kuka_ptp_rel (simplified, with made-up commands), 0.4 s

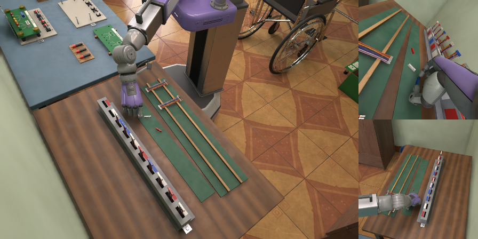R joints -41 80 115 30 -51 -52, 498 507 806, 1 4 -100, 17 98 4, 10, tips 17 27 104, 17 68 106, 7 37 86, -9 31 78, -18 32 70. Torso joints 607. Base. Camera 651 1084 1593, -30 -50 -81, -90 43 7

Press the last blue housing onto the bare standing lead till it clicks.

PTP_REL {A1 0.01, A2 -0.05, A3 0.0, A4 0.02, A5 0.04, A6 -0.04}
GRIP(6.7)
SET_thumb({thumb_x 0.0, thumb_y 1.3, thumb_z 0.0})
SET_index({index_x 0.0, index_y -2.2, index_z -0.5})
